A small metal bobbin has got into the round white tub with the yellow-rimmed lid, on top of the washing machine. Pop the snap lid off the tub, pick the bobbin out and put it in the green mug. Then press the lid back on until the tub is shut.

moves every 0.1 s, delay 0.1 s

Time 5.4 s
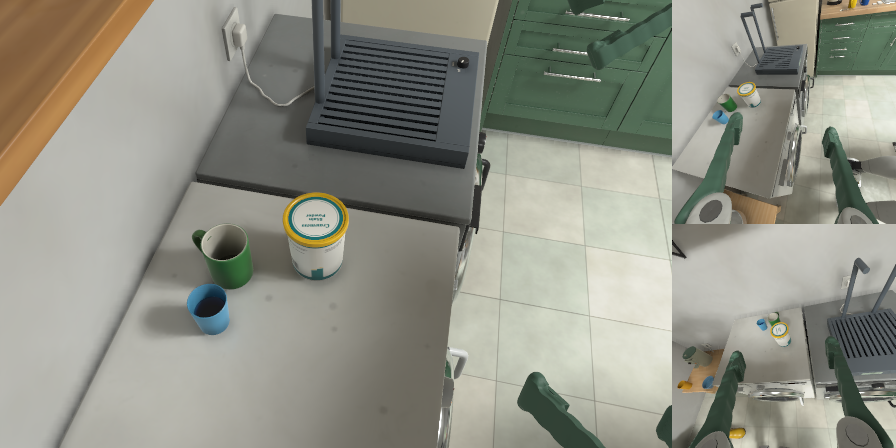C553 R578604401417556504512511599124e718549392 L560623291491557582595530490124e540611169

hold
R495505502 L497502504500499499500e500497501
R487512505500499502500e488510527 L492506511500497499500e499495504
R477521508501497503500e479518543 L484511520501495498500e495500512
R468530510501496504500e468519548 L478515530501493497500e491508523
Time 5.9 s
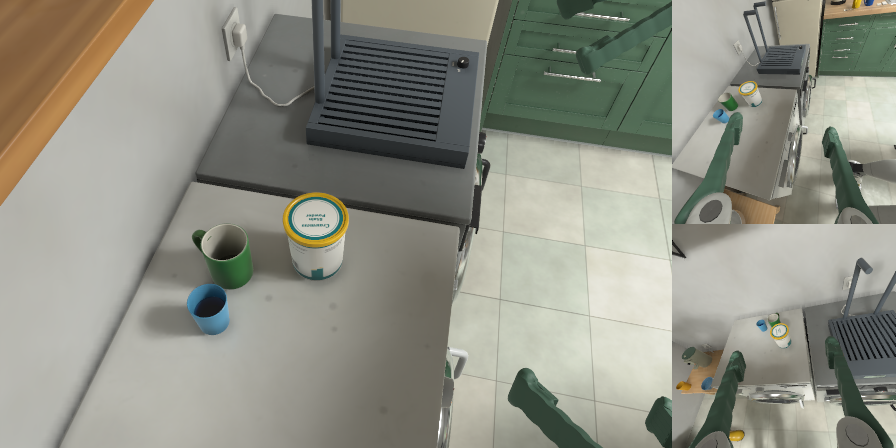C553 R573609402416554502509511599124e713553403 L556626295488557582596528494124e539610171

R464537510501496505500e462521549 L475518534501492496500
R464540506501496505500 L473520534502491496500
R466541501501496505500 L473521534502491497500
R468542499501496506500 L474521534502490497500
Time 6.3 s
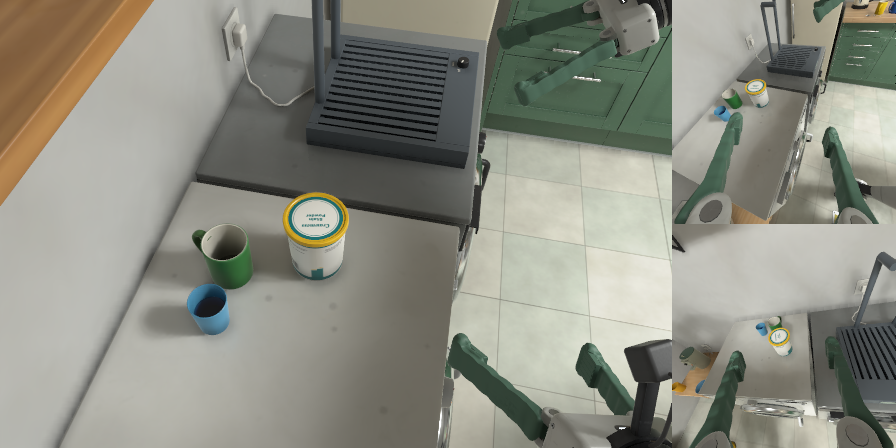C553 R557626405413548497502510600124e696564424 L545634310482556581597522507124e535617185

R469544497501496506500 L474521535502490496500
R471545495502495505500 L474522535502491496500
R471545494502495505500 L474523535501491497500
R472545492501496506500 L474524534502490497500
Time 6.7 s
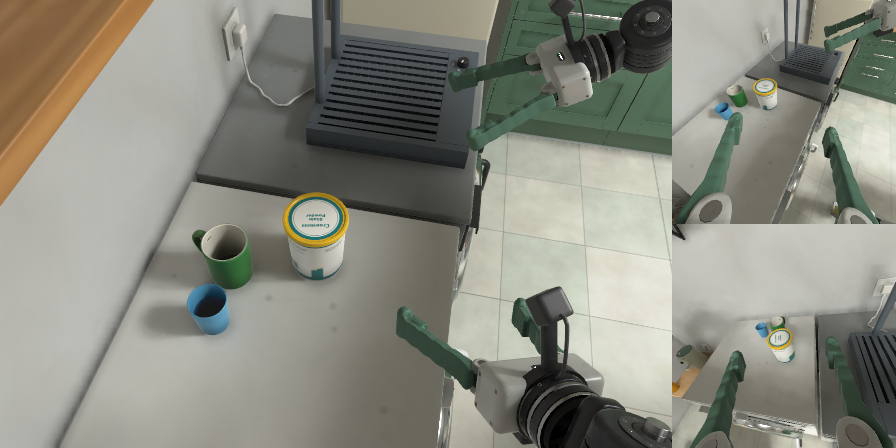C553 R544645404410542492494507600124e682590440 L534644326475556579597516520124e533625199

R473546490501496506500 L475524533502490496500
R473546489501496505500 L475525533502490496500
R473546490501496505500 L475525533502491497500
R474545491501495506500 L476527532502491497500
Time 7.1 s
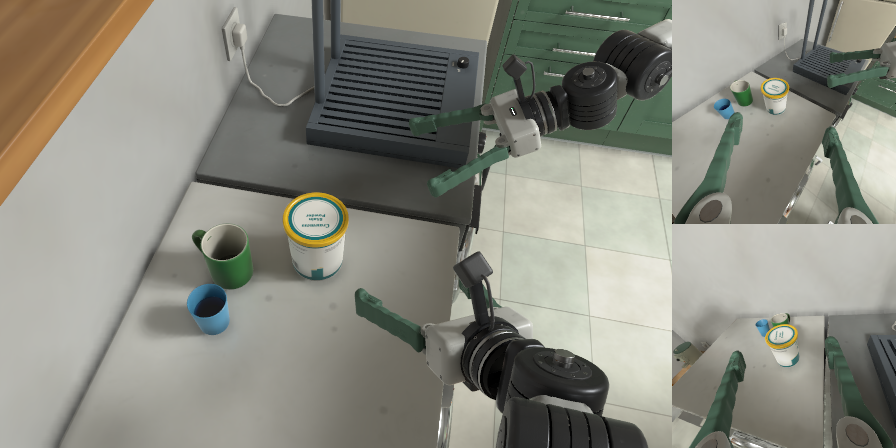C553 R532665400407535487488505599124e672622444 L523655340467557576594509533124e535632212

R474545491501495506500 L476527531502490497500
R473545492501496505500 L477528531502490496500
R473543494501496505500 L479526528502491496500
R474537496501496505500 L482525524502493497500
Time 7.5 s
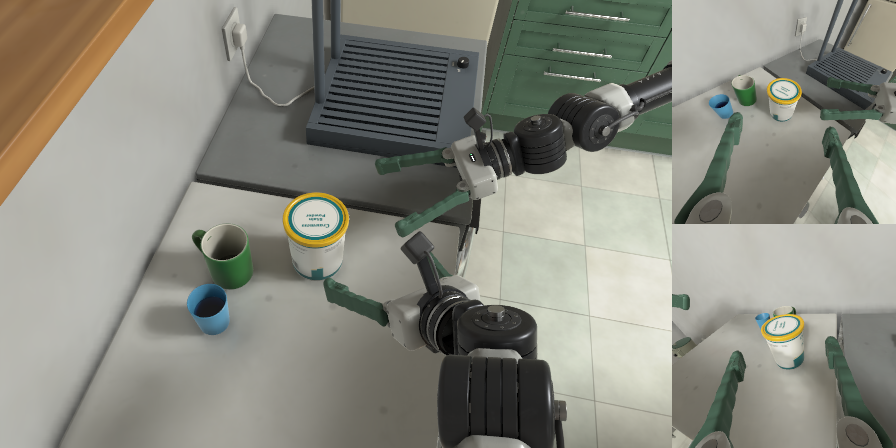C553 R520685396406528480480502598124e664648438 L514667354461558572589503546124e538638224

R479530497501497504500 L486520519502494498500
R484521498501498503500 L490515513501495499500
R491513499 L494508508501497500500
R496505500 L497503504
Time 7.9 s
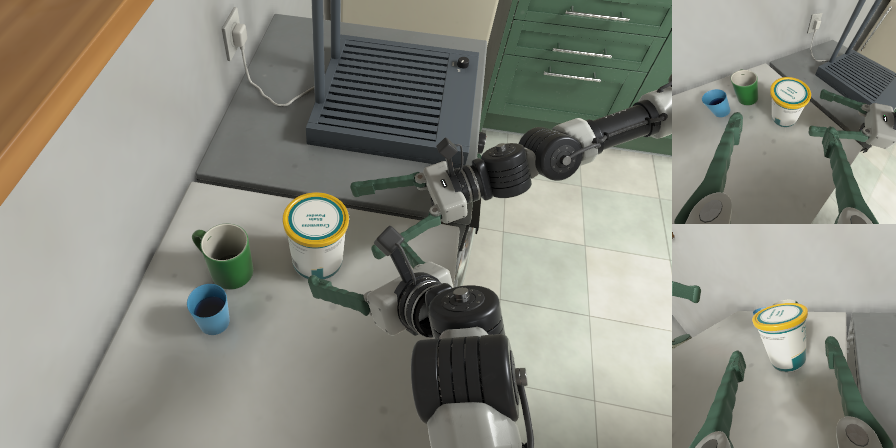C553 R513695395406524477476500597124e658659433 L509674360457558570585500552124e540641230

R499501501
hold
hold
R499500500
R493504498
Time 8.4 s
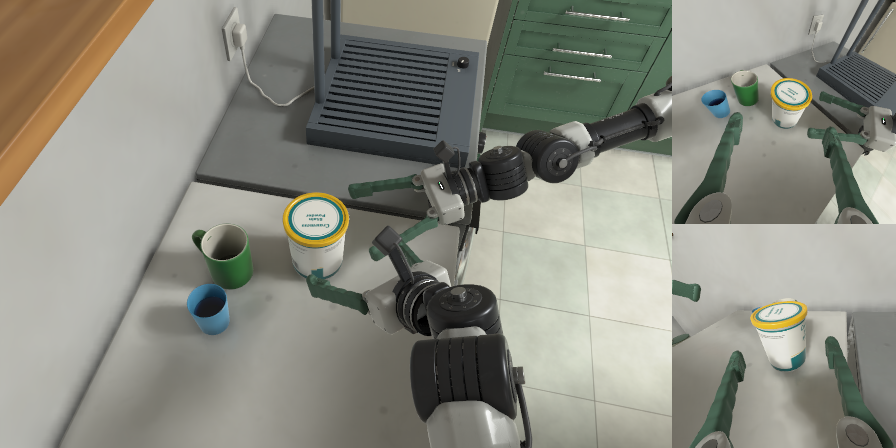C553 R513696396406524478477500597124e658660432 L509674360457557570585500552124e540642230

R486508496
R479511494
R475513493
R476511494
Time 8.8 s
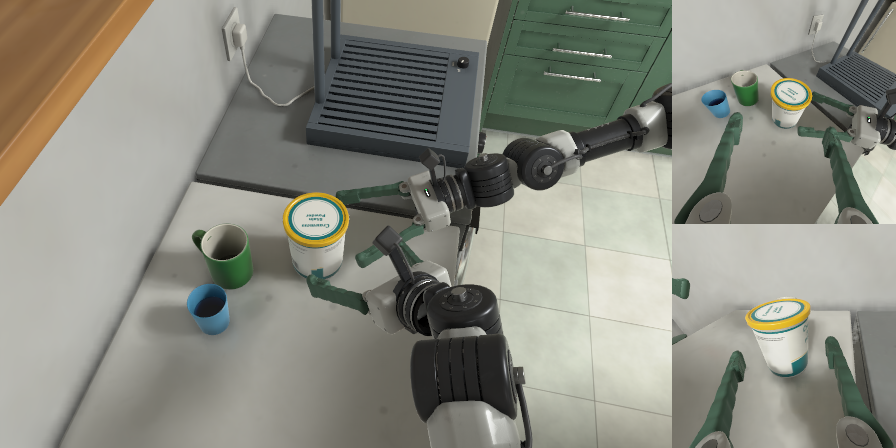C553 R504700393406524477477500597124e651666428 L509674360457557570585500552124e540642230

R479508495500500500500
R481506495
R482505495
R484504496
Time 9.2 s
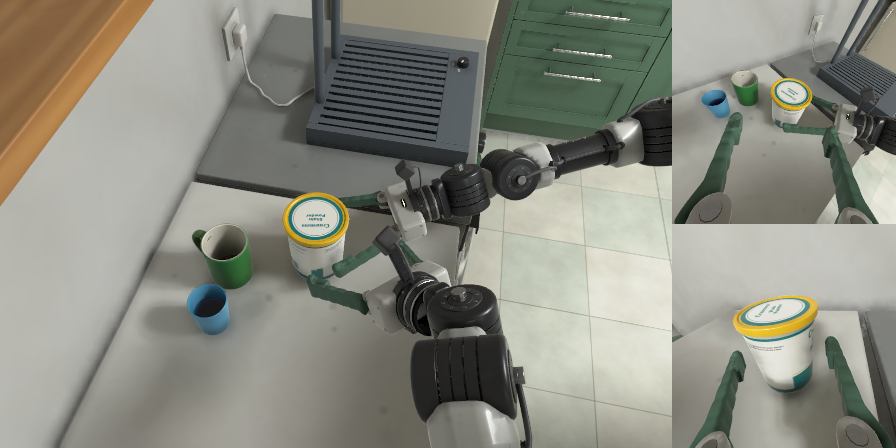C553 R496703391406524477476500597124e644669425 L509674360457557570585500552124e540642230

R488503496
R493501498
hold
hold
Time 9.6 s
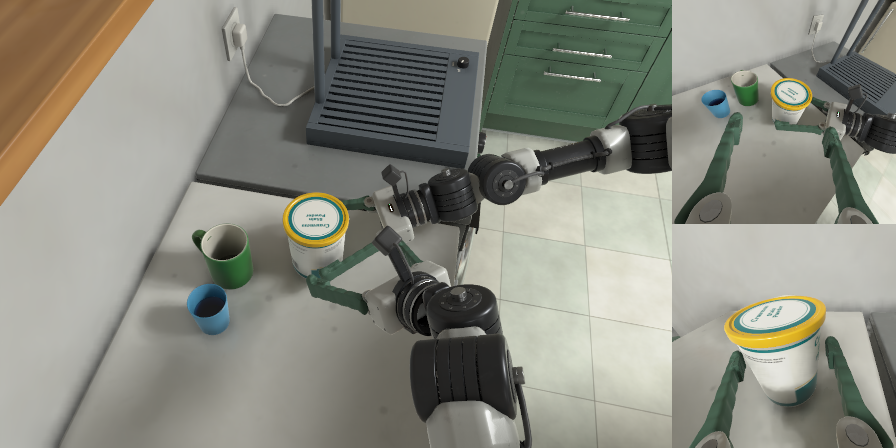C553 R492704390406524477477500597124e639671422 L509674360457557570585500552124e540642230

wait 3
R500501501
hold
R500500501
hold
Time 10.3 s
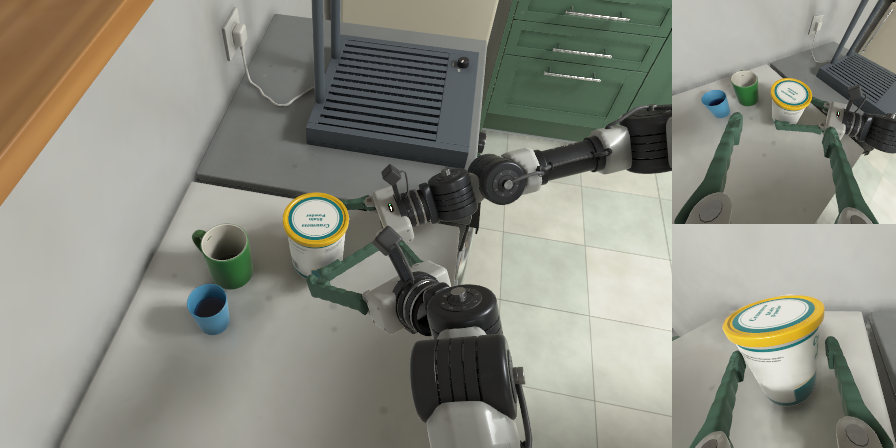C553 R492704391406524477477500597124e639671422 L509674360457557570585500552124e540642230

hold
R500500500500500500460
R500500500500500500460
R500500500500500500460
hold
R500500500500500500460
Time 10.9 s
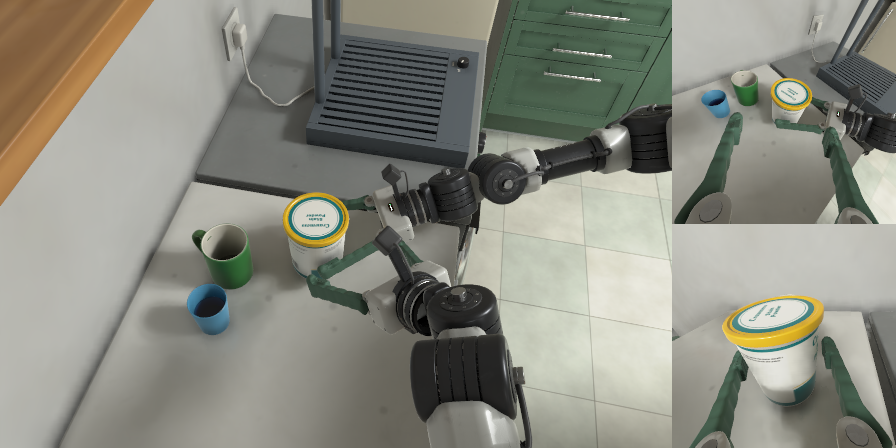C553 R492704391406524477477500597101e639671422 L509674360457557570585500552124e540642230

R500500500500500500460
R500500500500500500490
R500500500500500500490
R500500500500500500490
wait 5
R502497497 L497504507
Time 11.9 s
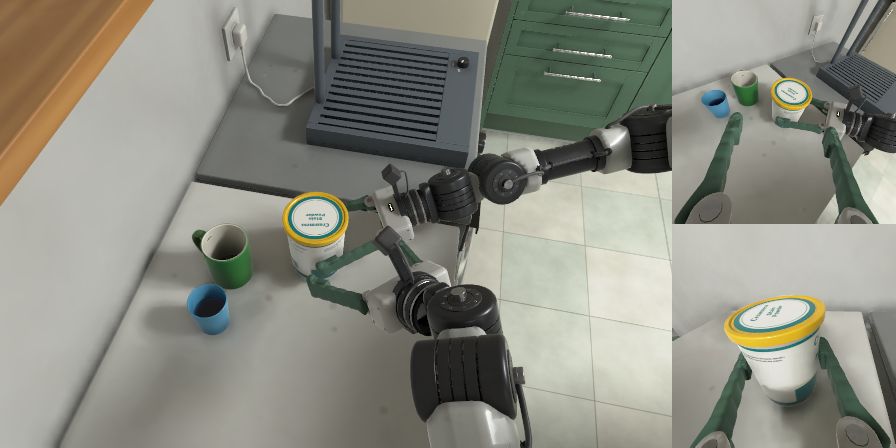C553 R492704391406524477477500597098e639671422 L509674360457557570585500552124e540642230

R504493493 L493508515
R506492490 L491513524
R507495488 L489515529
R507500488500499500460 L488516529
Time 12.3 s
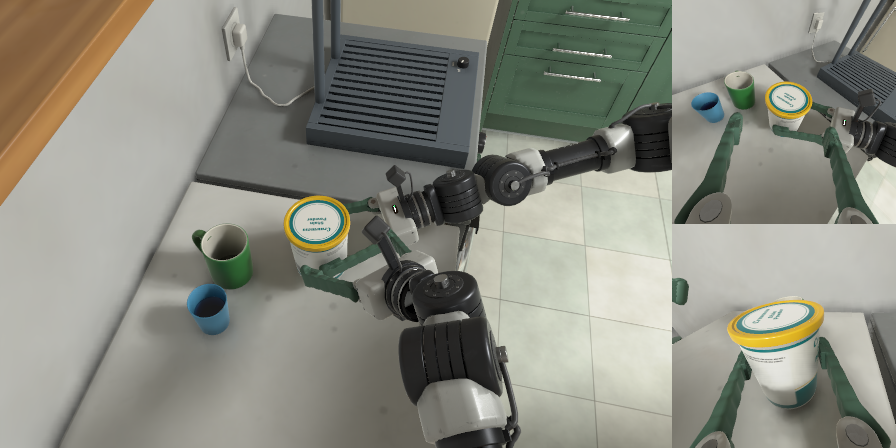C553 R494702387406524478477500597100e641671422 L505679370457558570585500552124e543641239

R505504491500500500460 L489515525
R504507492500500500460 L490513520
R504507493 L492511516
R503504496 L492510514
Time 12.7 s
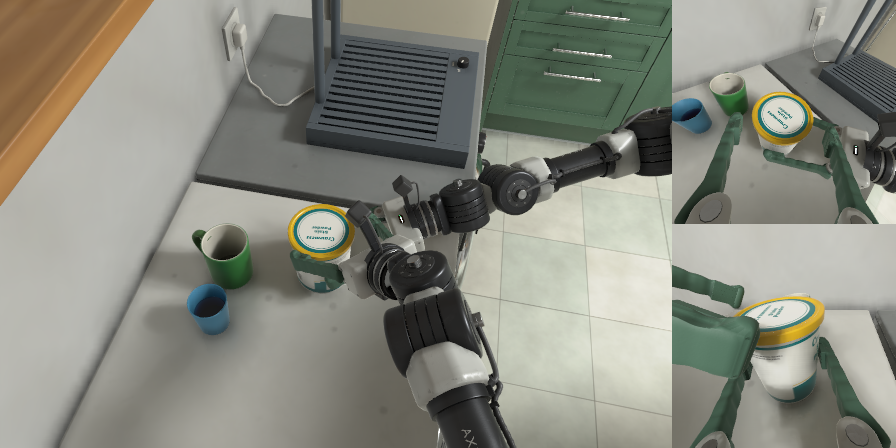C553 R496704383406524477477500597100e642673421 L501685379457557570585500552124e547640249

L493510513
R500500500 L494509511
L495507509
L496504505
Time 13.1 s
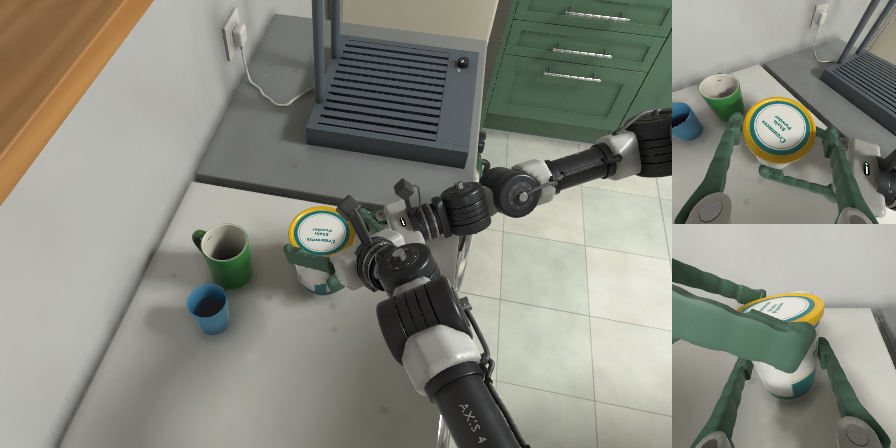C553 R496704383406524477477500597096e642673421 L498689384457557570585500552124e551640256

R500500500500500500490 L500501502500500499500
R500500499500500500490
R500500499500500500490 L501501500500500500500
hold
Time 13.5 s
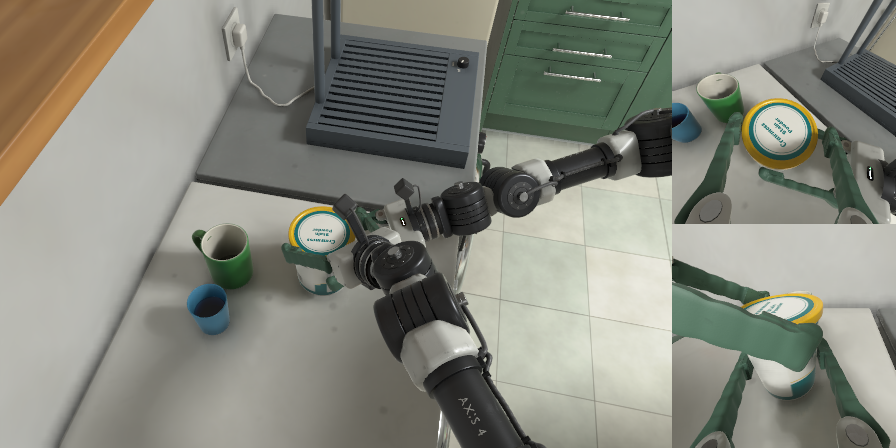C553 R497704383406524478477500597095e643673421 L498689385457558570585500552124e551639257

L500500500
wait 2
L500500501500500500460
L500500501500500500460
L500500500500500500460
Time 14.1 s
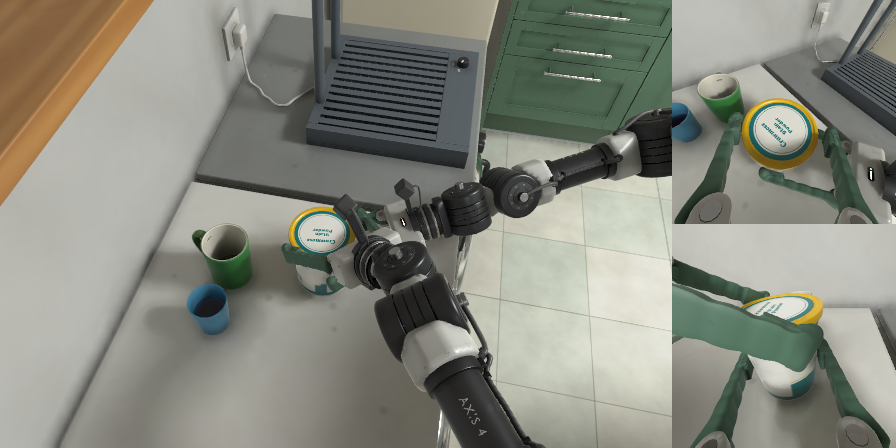C553 R497704383406524478477500597095e643673421 L497689385457558569585500553121e551639257

L501500501500500500460
L504501503500501500460
L504501503500501499490
R498500499 L503501502501501499490
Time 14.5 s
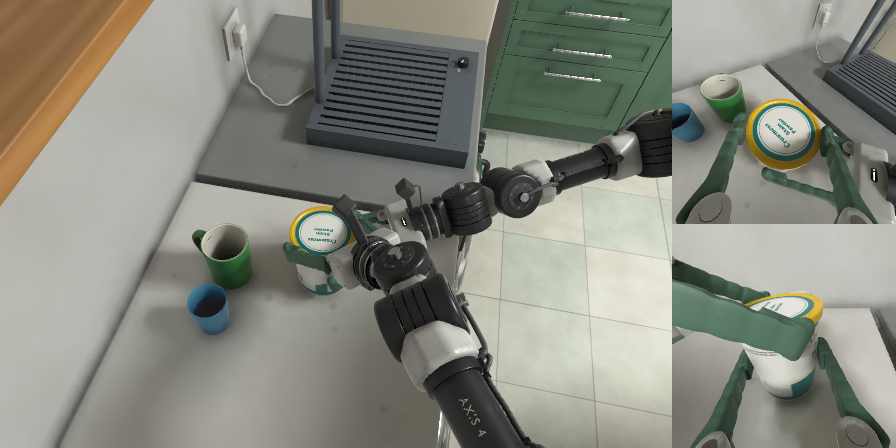C553 R497704383405524478477500597095e643673421 L497689384456558569585501553111e551639257

L503501502501501500490
hold
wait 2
L503501502500501499500
hold
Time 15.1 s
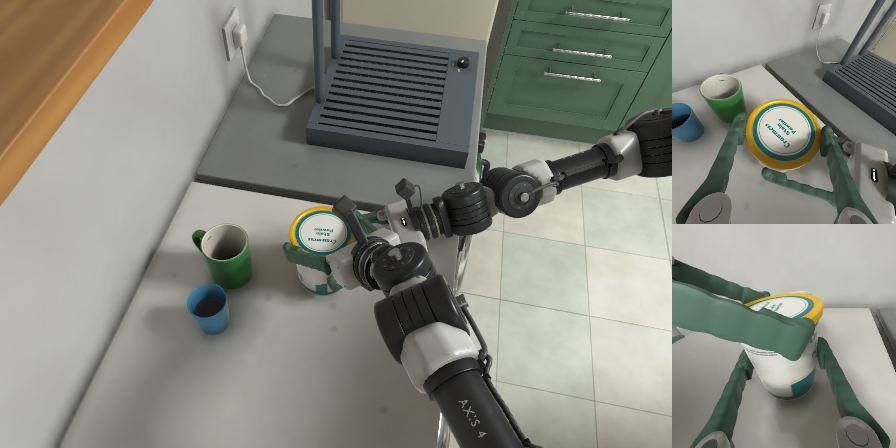C553 R497704383406524478477500597095e643673421 L497689384456557569585500553111e551640256

hold
R498502499 L504497502
R498504499 L503494502
R498506500 L503490503
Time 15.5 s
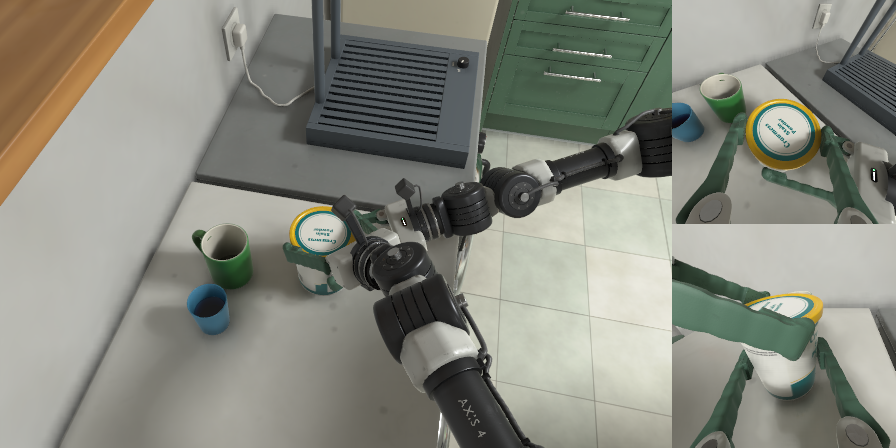C553 R497704383405524478477500597095e643673421 L497688384456557569585500553111e551639257

R499508499 L503490502
L501491501
L500490502500501500500
R500505500 L501484501
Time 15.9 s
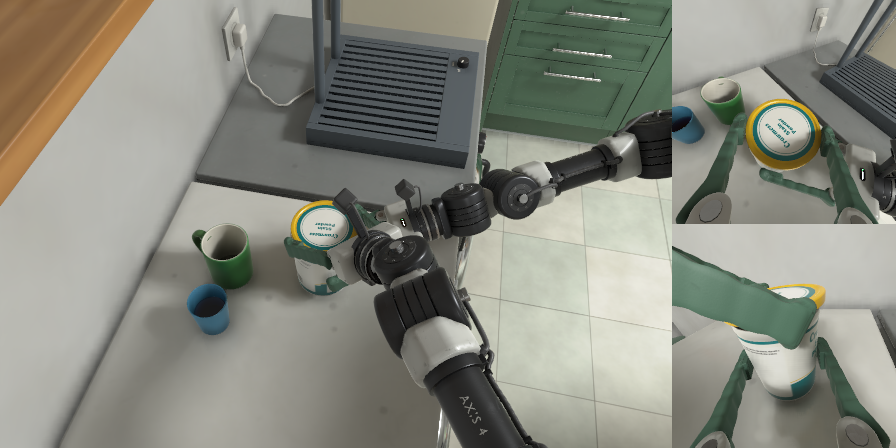C553 R496704383405523477477500597095e643673421 L498685385458558570585499552111e550637256

R500503500 L500481497
R500501500 L503484484500500500500
R500500500 L509489470
L513495459
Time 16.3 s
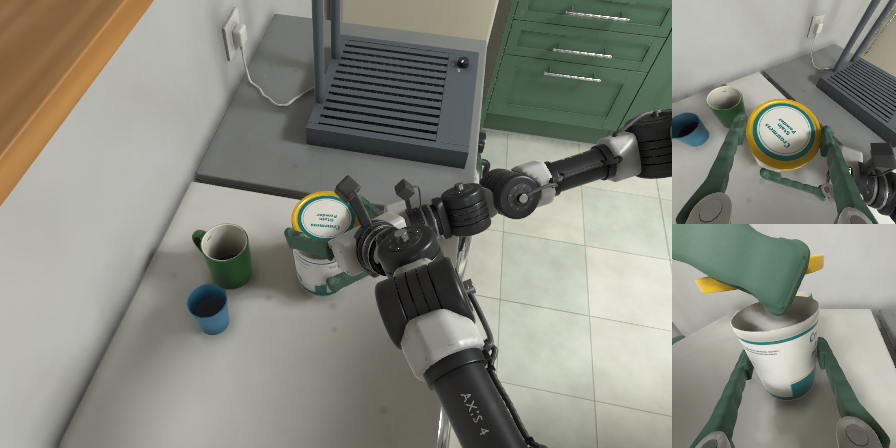C553 R496704383405523477477500597095e643673421 L499678382458558570586500552111e547635253

L515499454
L516501452
L516501453
L515502457
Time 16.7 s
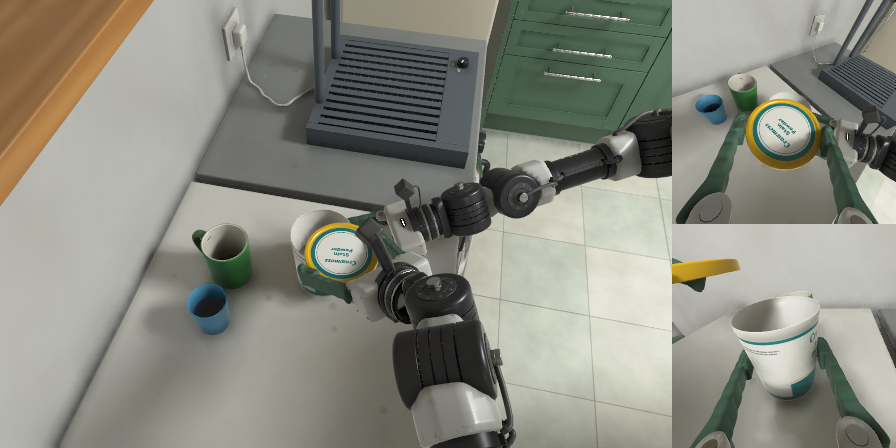C553 R496704383406524477477500597095e643673421 L506676360457557570586500552111e539642227

L513501463
L510501472
L506501480
L503501490
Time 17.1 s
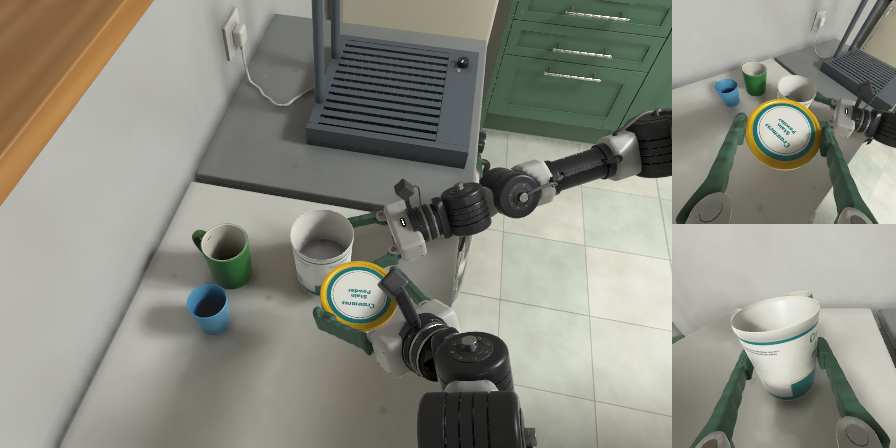C553 R496704383406524477477500597095e643673421 L511676346458557570586500552111e538645215

L501501497
hold
hold
R500500500500500500529
hold
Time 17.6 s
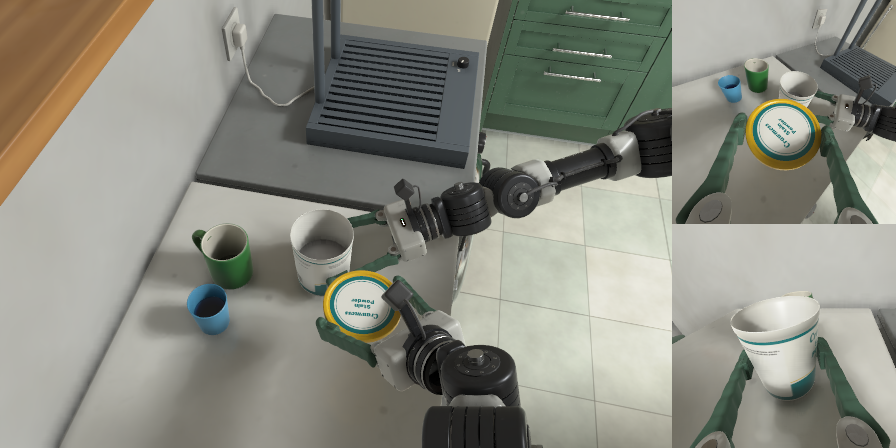C553 R496704383406524477477500597095e643673421 L511677344458558570586500552111e538645214

hold
hold
hold
hold
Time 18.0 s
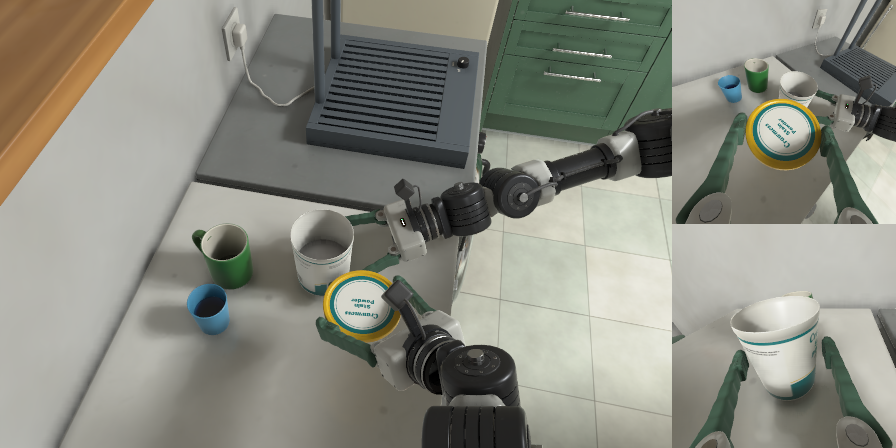C553 R496704383406524477477500597124e643673421 L511677344458558570586500552111e538645214

R500498500500500499500
R500492500501500496500
R499485500502500492500
R499478500503500489500
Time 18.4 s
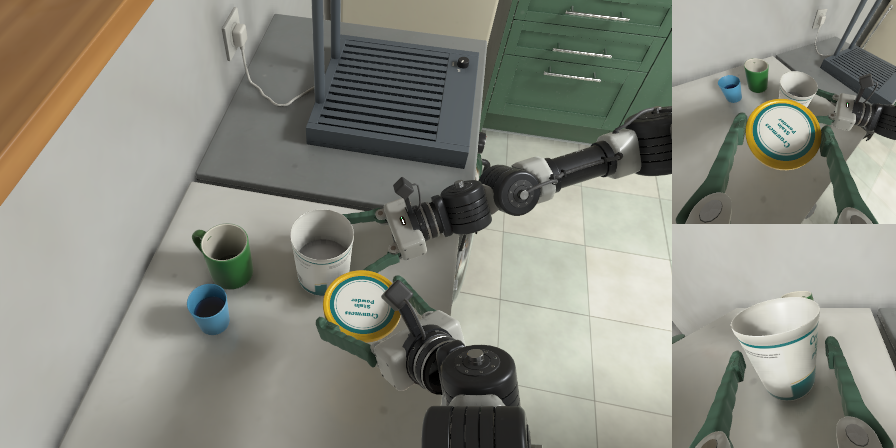C553 R496702383407528478477500597124e641670424 L511677344458558570586500552111e538645214

R500475500503500486500
R500476500503501484500
R500479500503504484500
R499482501502506483500
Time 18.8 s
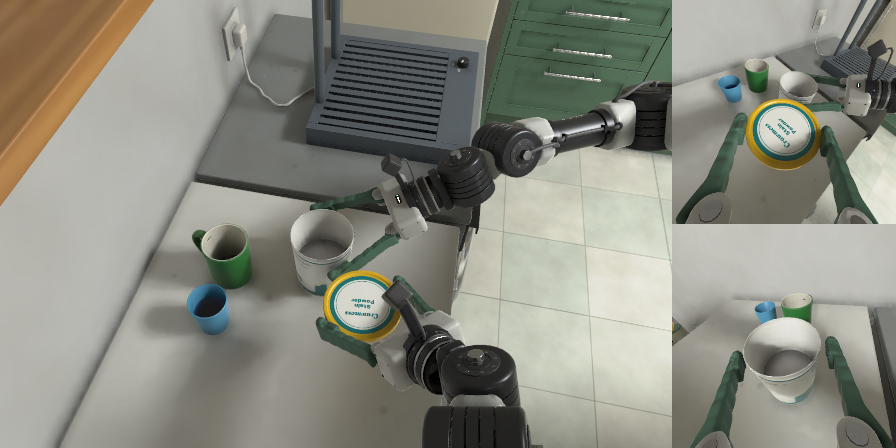C553 R496692383414547481479501598124e632659428 L511677344458558570586500552111e538645214

R499484501502507483500
R499484501502507482500
R500485500503507482500
R499485500503507483500e451467484
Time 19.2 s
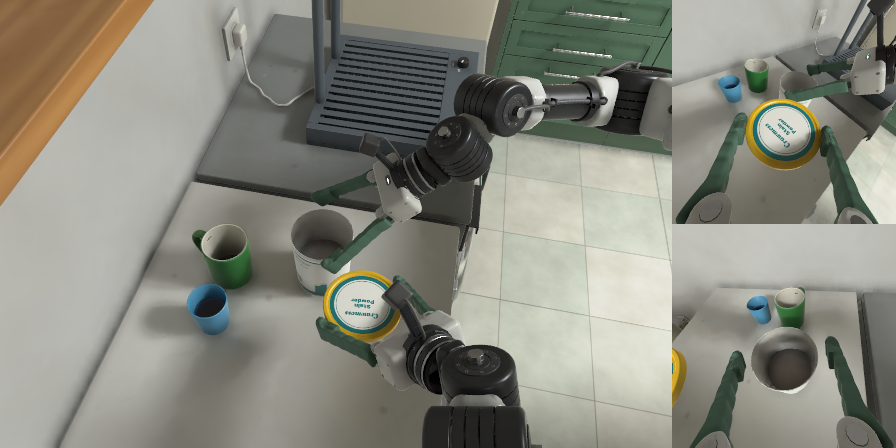C553 R496685383426567491489502599124e614650424 L511677344458558570586500552111e538645214

R499487500502507485500e457462486
R500489500502506487500e465466487
R501492500501504490500e475474489
R500495499501502494500e486483494
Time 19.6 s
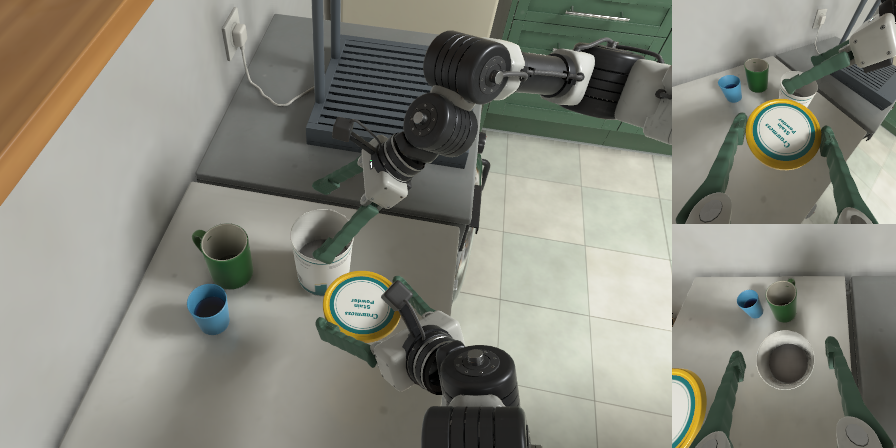C553 R496679383440580499499500600124e600636420 L511677344458558570586500552111e538645214

Re494489498
hold
hold
hold
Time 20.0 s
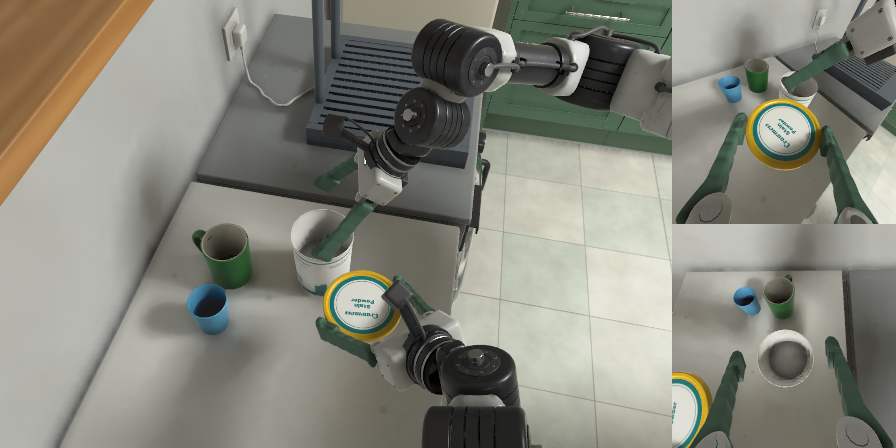C553 R496678383443582500500500600124e598633419 L511677344458558570586500552111e538645214

hold
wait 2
R500501500500500496460e493489497
R500503499500500491460e486478493
R500504499500500487460e480467488
